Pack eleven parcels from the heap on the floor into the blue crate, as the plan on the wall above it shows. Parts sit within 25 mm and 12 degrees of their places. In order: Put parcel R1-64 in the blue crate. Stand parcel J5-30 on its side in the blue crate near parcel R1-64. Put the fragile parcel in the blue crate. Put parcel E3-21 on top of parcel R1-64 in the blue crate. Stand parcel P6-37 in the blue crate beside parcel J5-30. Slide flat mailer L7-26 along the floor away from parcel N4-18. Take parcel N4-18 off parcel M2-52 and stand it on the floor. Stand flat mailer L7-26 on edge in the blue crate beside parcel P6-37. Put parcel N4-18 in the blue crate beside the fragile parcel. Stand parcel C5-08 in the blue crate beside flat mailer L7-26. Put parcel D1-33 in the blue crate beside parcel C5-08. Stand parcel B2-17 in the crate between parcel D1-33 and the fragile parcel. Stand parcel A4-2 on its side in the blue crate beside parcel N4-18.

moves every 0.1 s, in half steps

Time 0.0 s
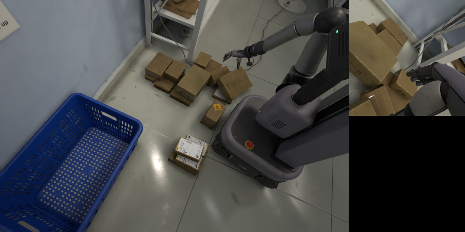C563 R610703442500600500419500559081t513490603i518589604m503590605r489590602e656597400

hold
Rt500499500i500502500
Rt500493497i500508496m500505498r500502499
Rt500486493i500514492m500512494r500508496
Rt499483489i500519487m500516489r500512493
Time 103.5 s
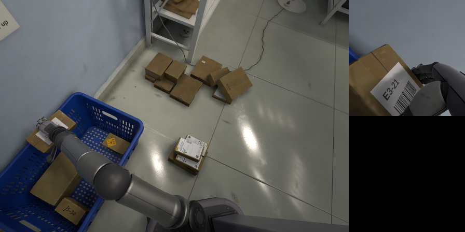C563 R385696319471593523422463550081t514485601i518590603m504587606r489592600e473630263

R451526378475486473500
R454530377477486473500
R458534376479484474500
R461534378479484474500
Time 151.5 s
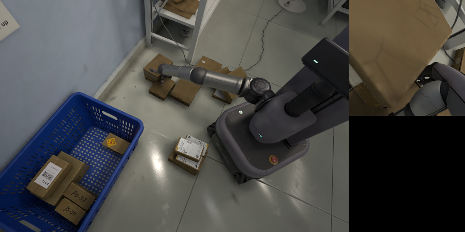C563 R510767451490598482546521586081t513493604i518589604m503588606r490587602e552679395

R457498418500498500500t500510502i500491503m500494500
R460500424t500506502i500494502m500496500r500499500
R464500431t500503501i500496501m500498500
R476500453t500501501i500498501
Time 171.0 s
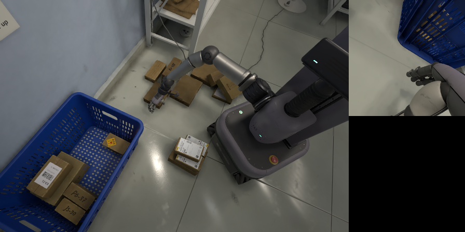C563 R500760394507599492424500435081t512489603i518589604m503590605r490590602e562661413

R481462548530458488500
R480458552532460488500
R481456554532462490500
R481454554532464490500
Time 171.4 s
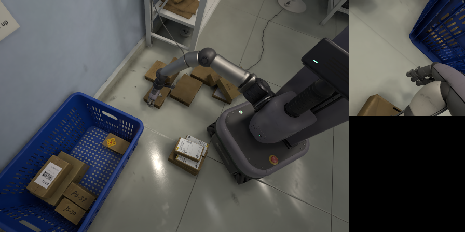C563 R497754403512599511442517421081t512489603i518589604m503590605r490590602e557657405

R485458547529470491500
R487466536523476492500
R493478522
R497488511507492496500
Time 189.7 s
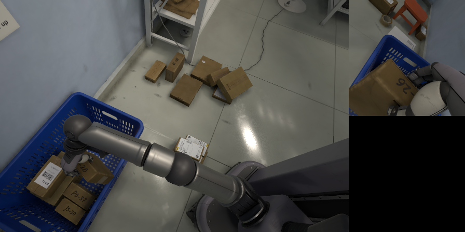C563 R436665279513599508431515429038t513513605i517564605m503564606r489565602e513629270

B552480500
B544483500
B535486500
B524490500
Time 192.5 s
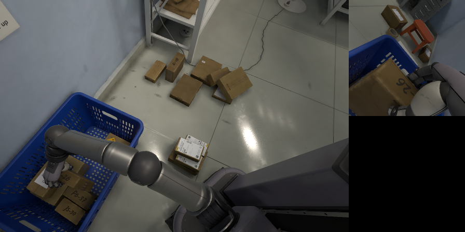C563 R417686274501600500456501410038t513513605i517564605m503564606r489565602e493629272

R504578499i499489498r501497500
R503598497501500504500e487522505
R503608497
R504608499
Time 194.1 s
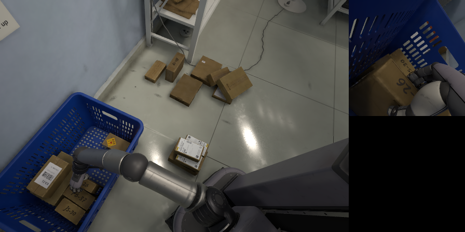C563 R417738274500600501456500410038t513513605i517564605m503564606r490565602e484654277

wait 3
R500498500t500510498i500495499m500497499r500498500
Rt501500500i500499500m500499500r500499500
Rt500499500i500502500m500502500r500502500
Rt500498500i500503500m500503500r500503500
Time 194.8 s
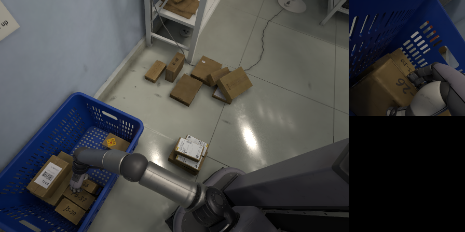C563 R417738273500600500456500410042t513511605i517566605m503566606r490566602e484654277

R502498500t499497500i500504500m500504500r500505500
Rt499493500i500508500m500508500r500508500
Rt500490500i500510500m500511500r500511500
Ri501508500m500508500
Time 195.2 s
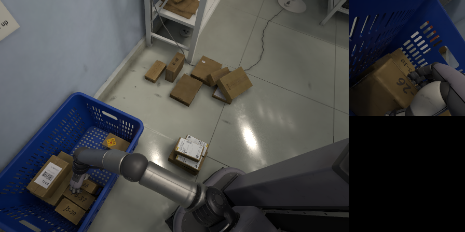C563 R417738273500600501456500410059t513503605i517575605m503575606r490576603e484654277

Rt500496500
hold
R500486500
R502466500e505474495
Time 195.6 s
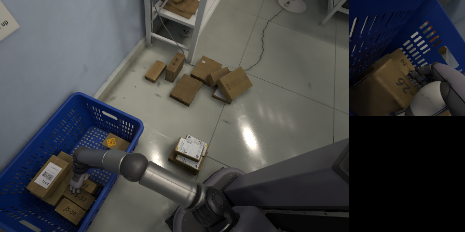C563 R417737274500600501456500410064t512501605i518577605m503577606r490578603e484654277

R502442500500500502500e509456494
R502422500
R498404499500504500500
R493388496501508496500
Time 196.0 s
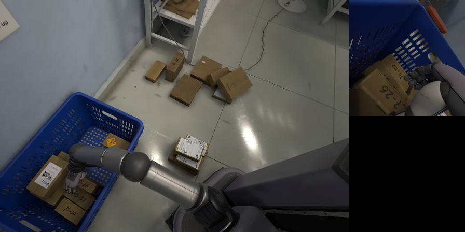C563 R416725273499600500455500411064t512501605i518577605m503577606r490578603e486646276

R482386492504516493500
R470396489509526487500
R464416487511536485500
R461434485513540484500
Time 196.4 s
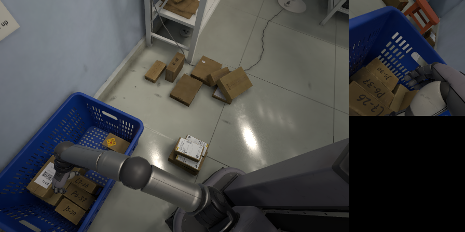C563 R412709272506600504443507418064t512501605i518577605m503577606r490578603e486638270

R463450485513542486500
R466460486514544488500
R468466488515544492500
R471472491515544494500
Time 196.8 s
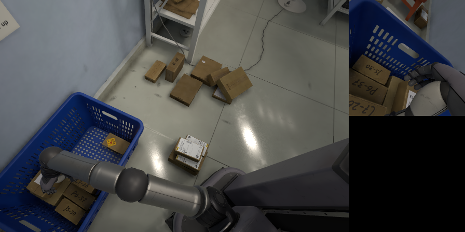C563 R407702270514598510425517436064t512501605i518577605m503577606r490578603e484637262

R474476494514544497500
R477480500514546497500
R480484503512546499500
R483488506513544501500
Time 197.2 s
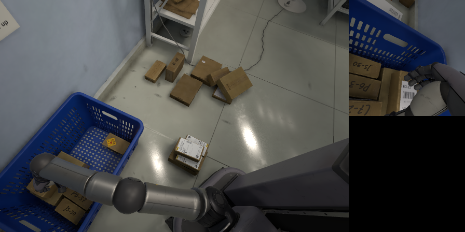C563 R403699270519597513412522458064t512501605i518577605m503577606r490578603e483637255

R486492510511538503500e496502462
R490494509509532504500
R493496506507522504500
hold
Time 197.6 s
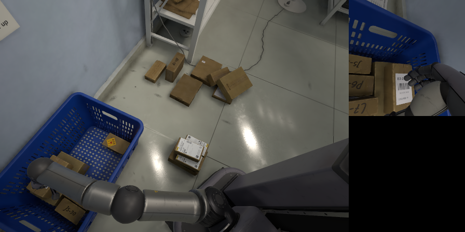C563 R401699271519597514406522475064t512501605i518577605m503577606r490578603e483637250

hold
R500498502500502500500
hold
hold
B499500500
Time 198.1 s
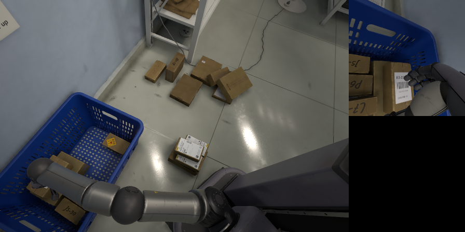C563 R401699271519597514405522476064t512501605i518577605m503577606r490578603e483637249

B494502500
B483506500
B471510500
B460513500
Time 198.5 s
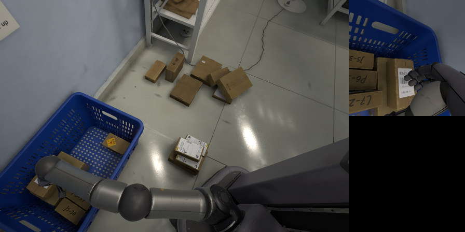C563 R408699274520597514406523476064t512501605i518577605m503577606r490578603e490637252

R502496500 B452516500
B446519500
B442520501
B440520501
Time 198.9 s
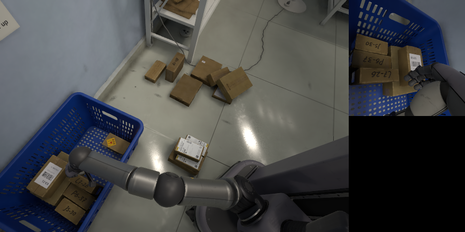C563 R431699282519597514406522476064t512501605i518577605m503577606r490578603e513637260

B441520500
B445519500
B451517500
B459514500
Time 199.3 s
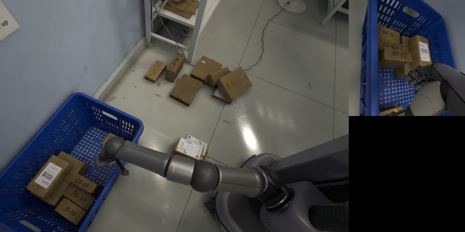C563 R455699291519597514406522476064t512501605i518577605m503577606r490578603e537637269

B469510500
B480507500
B491503499
B492497492
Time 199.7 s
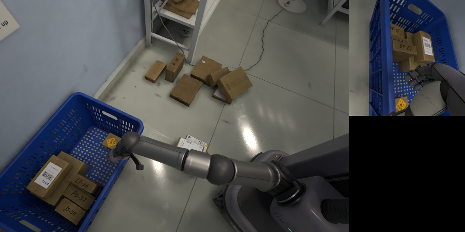C563 R465699294519597514405522476064t512501605i518577605m503577606r490578603e547637272

B482491479
B466487464
B454484452
B449482446
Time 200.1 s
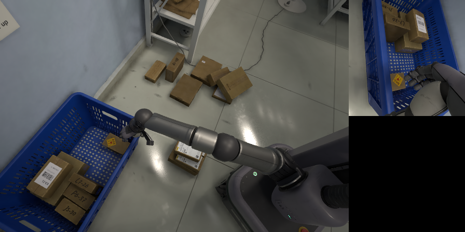C563 R477699325521597512404523486064t512501605i518577605m503577606r490578603e557637295

B449482447
B455483452
B466487463
B480492478
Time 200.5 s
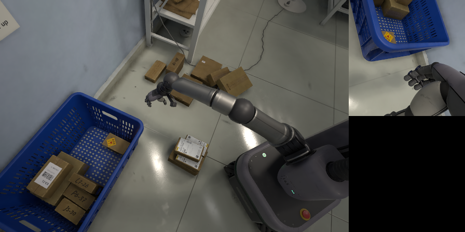C563 R501699366522597509402522500064t512501605i518577605m503577606r490578603e575637325

B493496491
B501491494
B502478487
B500464479
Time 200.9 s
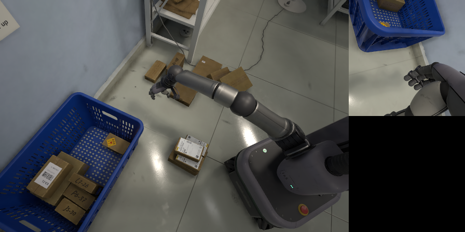C563 R504698377522597509403522503064t512501605i518577605m503577606r490578603e576637333

B499453472
B499446467
B499441464
B498438462
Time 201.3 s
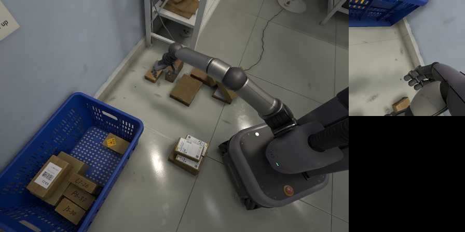C563 R505699414523597506403522512064t512501605i518577605m503577606r490578603e573637364

B498439463
B498443465
B499450469
B500459474
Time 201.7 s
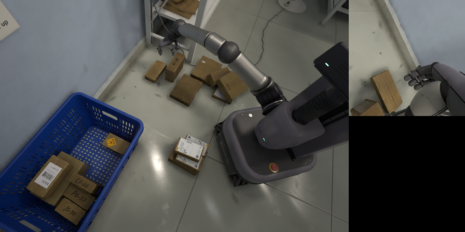C563 R512699455524597503405522523064t512501605i518577605m503577606r490578603e574637397

B500470481
B500483490
hold
hold
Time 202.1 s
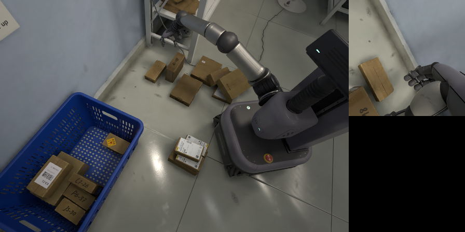C563 R515699469524597503406522526064t512501605i518577605m503577606r490578603e575637409

hold
hold
hold
hold
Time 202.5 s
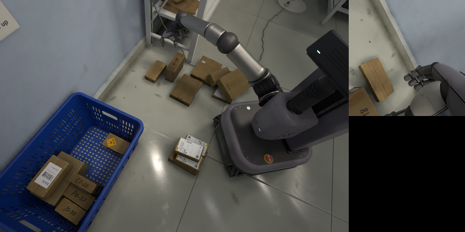C563 R514699468524597503406522526064t512501605i518577605m503577606r490578603e575637408

R508516506499502504500t500493500i500508500m500508500r500507500
R516536514500504508500t500487498i500513498m500513499r500512499
R528562528500508515500m500512499r500511499
R537580538499512519500
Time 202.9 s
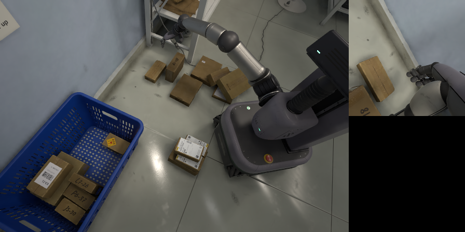C563 R517705471519598502406518528081t512489603i518589604m503590605r490590602e576637410

R543596541499516521500
R549604539499518521500
R550606533499518521500
R550602526501518520500
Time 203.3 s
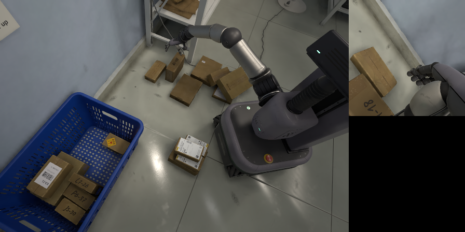C563 R524722477507600500408507537081t512488603i518590603m503591605r490591602e581639419

R542586518502518516500
R534566510501514512500
R519540503
hold
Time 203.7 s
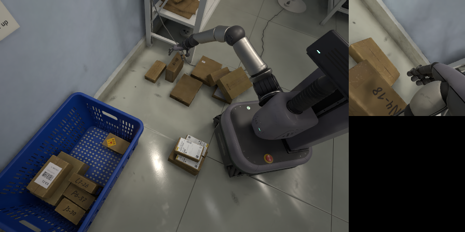C563 R529733479501600500410501544081t512488603i518590603m503591605r490591602e589642427

R504504499500502502500
hold
hold
hold
R500522502
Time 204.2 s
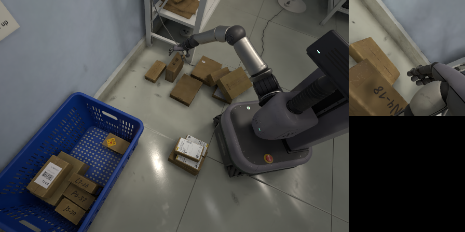C563 R529733479500600500411500545081t512488603i518590603m503591605r490591602e589642428

R501546504
R501566504
R501568504
R502562501500502500500
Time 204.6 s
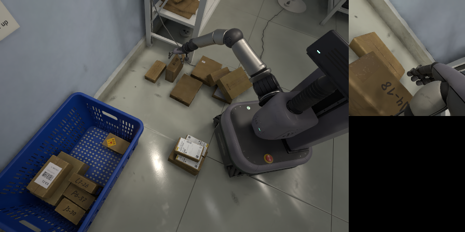C563 R529742480500600500410500545081t512488603i518590603m503591605r490591602e590649431

R502554501
R502534501
hold
hold
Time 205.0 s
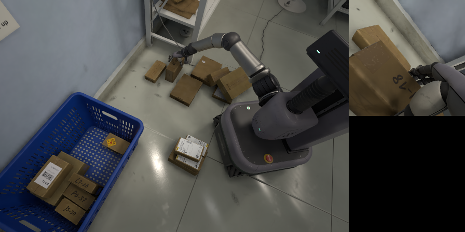C563 R530749480500600500411500545081t512488603i518590603m503591605r490591602e590655433

R500500500
hold
hold
Rt500506502i500497502m500495501r500495500
hold
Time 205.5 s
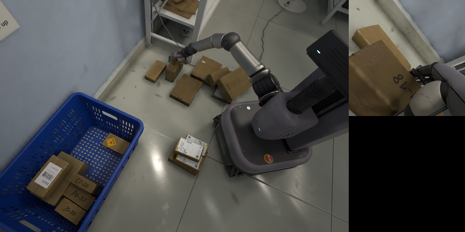C563 R530750480500600500411500545081t512490603i518589604m503589605r490588602e590655433

Rm500495500r500494500
Rt500505501i500498501m500496500r500494500
Rt500505500i500493501m500496500r500494500
Rt500504500i500494501m500495500r500494500
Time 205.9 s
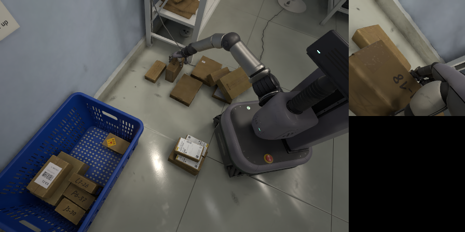C563 R530750480500600500411500545073t513497605i518583606m503583605r490581602e590655433

Rt500503500i500498500m500495500r500494500
Rt500504500i500504500m500495500r500494500
Rt500504500m500495500r500499500
Rt500499500m500495500
Rt500503501i500496501m500499500r500498501
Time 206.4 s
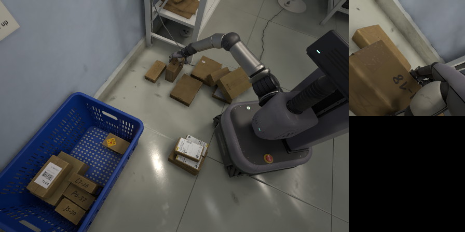C563 R530750480500600500411500545070t513499605i518586605m503578605r490578602e590655433

Rt500513501i500491502m500497500r500497501
Rt500523500i500487502m500495500r500496500
Rt500524499i500488502m500493500r500496500
Rt500522499m500492499
Rr500495500
hold
Rr500495500
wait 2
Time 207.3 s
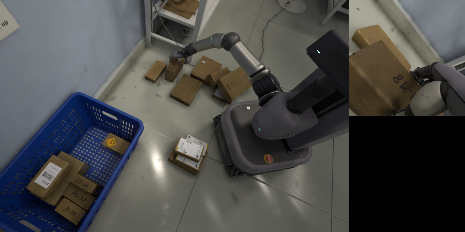C563 R530750480500600500411500545063t513503605i518580607m503577605r489577602e590655433

R499476496e494480491
R499450494502498500500e492458484
R490412492500498500500
R482386492499496502500
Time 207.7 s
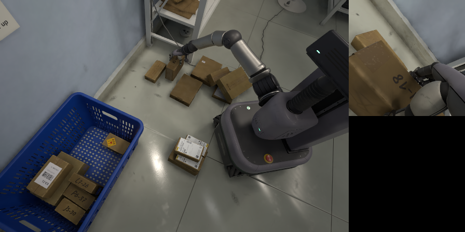C563 R529742479500600500410501544063t513503605i518580607m503577605r489577602e589650431

R461378483495494503500
R441380472491492504500
R424390461489490505500
R416396453489488507500
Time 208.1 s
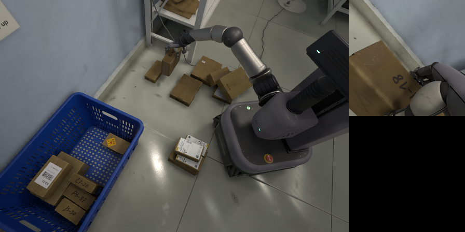C563 R519723475498600495408500540063t513503605i518580607m503577605r489577602e584641423

R412400446489488507500
R412402440489488507500
R414402437491490506500
R417402434493490506500
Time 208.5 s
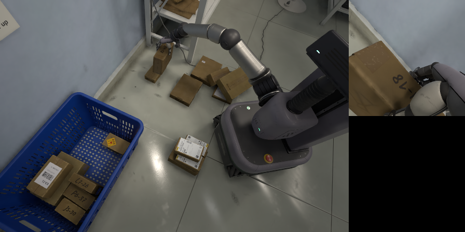C563 R505708465495599489406499534063t513503605i518580607m503577605r489577602e579638416

R421400431493492506500
R426400428495492505500
R429398425495494505500
R433396424498494507500t499521499i499491501m501493500r501495500
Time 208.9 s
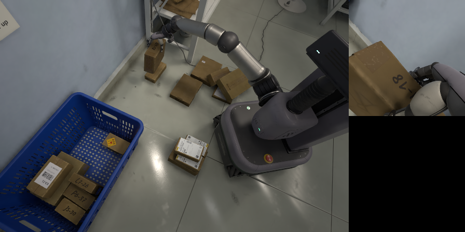C563 R492693453493599485405497530063t513503605i518580607m503577605r489577602e575636409

R439398423498494507500
R446402425500496506500
R457416435500496506500
R466432449
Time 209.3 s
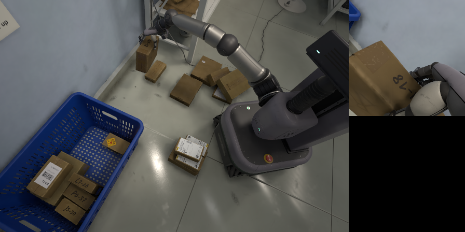C563 R484678441490598485404495528063t513503605i517579607m503577605r490577602e573635403

R481456468
R492476484
hold
R500492498500500502500
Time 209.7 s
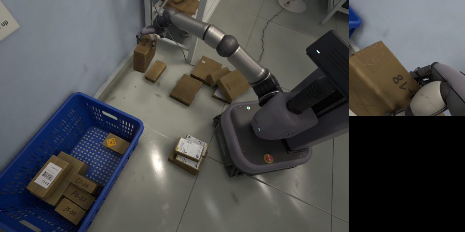C563 R482675439489598485404494528063t512503605i517579607m503577605r490577602e572635401

Rt500522499i500493501
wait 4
R504494499
hold
hold
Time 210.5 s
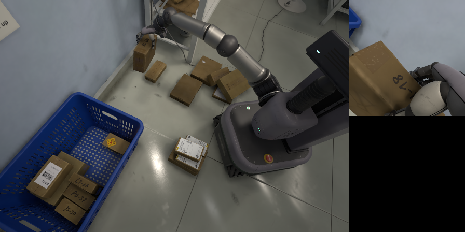C563 R482675439489598485404493528063t512503605i517579607m503577605r490577602e572634401

hold
B500501500
B500506498
B501515494
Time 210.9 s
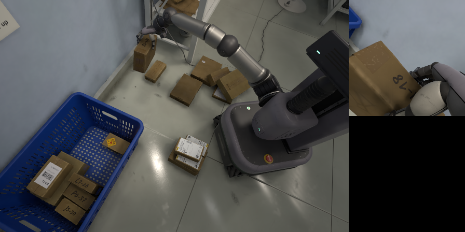C563 R482675438489598485404493528063t512503605i517579607m503577605r490577602e573634400

R501492498 B502525490
B504535486
B505544483
B505551479
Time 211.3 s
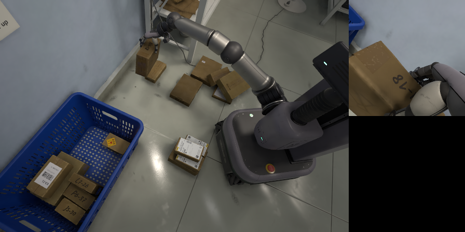C563 R486675432488598485405493531063t512503605i517579607m503577605r490577602e576634389

B505557477
B506562475
B507565474
B507566473
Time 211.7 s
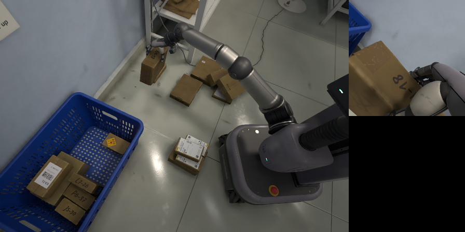C563 R495675415487598486408493539063t512503605i517579607m503577605r490577602e581634367

B507565474
B507563475
B506560476
B506555478
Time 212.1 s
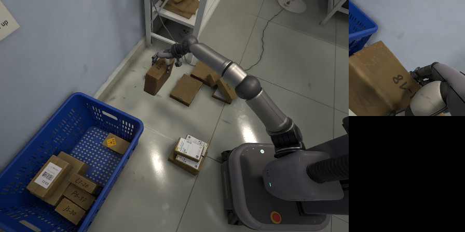C563 R503675399486598487411493546063t512503605i517579607m503577605r490577602e584634345

B505548480
B504540483
B503532487
Rt501522499i500494501m500493500 B502522492
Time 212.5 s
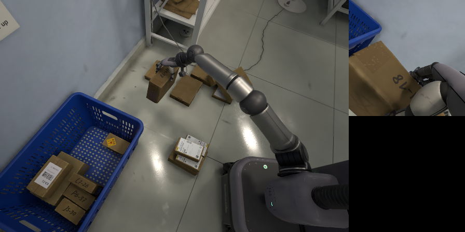C563 R507675389485598488414493550063t513503605i517579607m503577605r490577602e586634330

B501511496
B502505499
B508508500
B517518500
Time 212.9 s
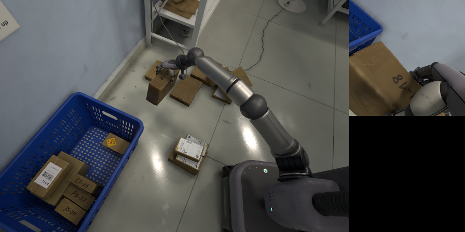C563 R507675386485598488414493551063t513503605i518579607m503577606r490577602e584634326

B525528499
B532536499
B538541500
B541545500
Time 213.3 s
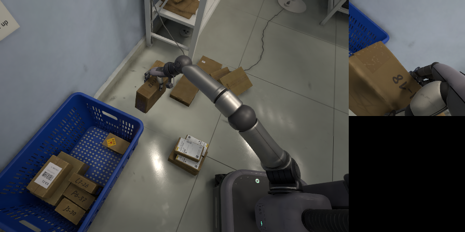C563 R492674372485598488414493551063t513503605i518580607m503577606r490577602e569634313

B542546499
B541545499
B538541500
B533536500
